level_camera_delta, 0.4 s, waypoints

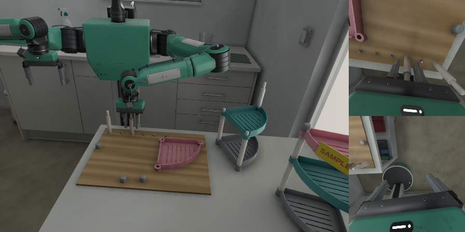R -495 396 882, 0 100 0, -100 0 -9, 110. L -158 573 858, 0 100 -1, -100 0 5, 38. Base. Camera 631, 3 52 86, 100 -5 0

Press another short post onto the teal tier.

R500500500 L501506500500500500500 B500500500
